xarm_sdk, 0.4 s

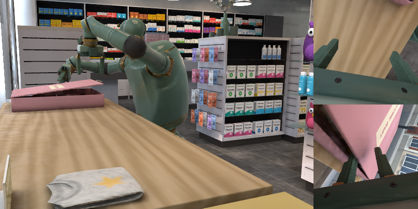R 564 -282 112, 50 69 -52, 7 57 82, 34. L 478 180 196, 0 -13 -99, -99 -12 1, 100. Base. Camera 796 1653 267, -40 -90 -15, -91 41 1
right.set_servo_cartesian([564.1, -281.9, 111.7, 122.6, 13.8, 152.8])
right.set_gripper_position(264)
left.set_servo_cartesian([478.1, 179.8, 196.2, 179.1, -7.1, -83.0])
left.set_gripper_position(770)
base.move(0.0, 0.0, 0.0)

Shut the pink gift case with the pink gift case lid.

right.set_servo_cartesian([564.5, -282.0, 103.2, 127.3, 17.4, 156.8])
right.set_gripper_position(259)
left.set_servo_cartesian([478.3, 180.3, 196.0, 179.1, -7.2, -83.0])
base.move(0.0, -0.1, 0.0)
